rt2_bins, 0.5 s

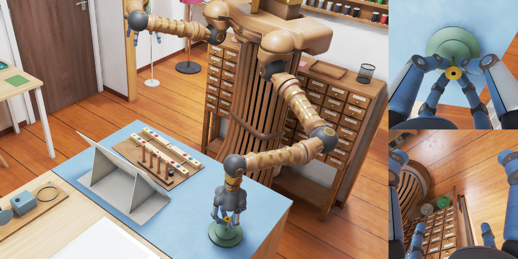R 321 -688 323, 1 0 -100, -78 -63 -1, 195, tips 0 -110 179, 109 0 179, 0 109 179, -109 0 179. L 579 635 88, -1 1 -100, -98 17 1, 24, tips 0 22 179, 22 0 178, 0 -22 178, -22 0 178. Base. Camera 1245 1352 1204, -45 -68 -58, -85 52 5

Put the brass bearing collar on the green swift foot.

0 128 128 128 128 128 128 0 128 128 128 128 128 128 128 128 128 128 128 128 128 128 106 128 128 128 243 128 128 128 128 128 128 128 128 128 128 128 128 128 128 128
